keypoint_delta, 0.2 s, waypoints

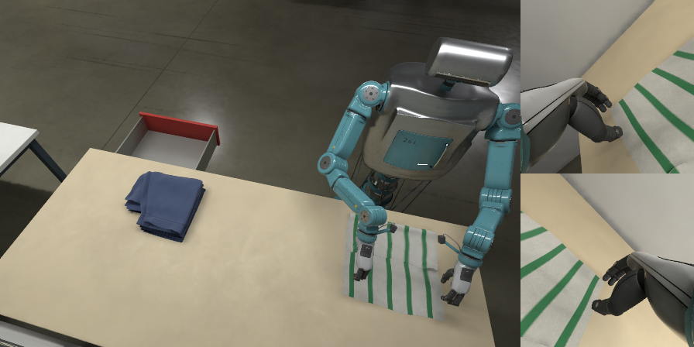R 362 1043 365, 0 100 1, -25 1 -97, 44, tips 15 18 125, 21 76 126, 4 77 125. L 644 1042 291, 0 100 1, 25 -1 97, 44, tips 15 -18 124, 21 -76 125, 4 -76 125. Base. Camera 1951, 0 80 60, 100 -1 0

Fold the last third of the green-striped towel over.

R490520460499500496501500504t500500500i500499500m500499500 L489520460503500504501500496t500500500i500500500m500500500 B500500500
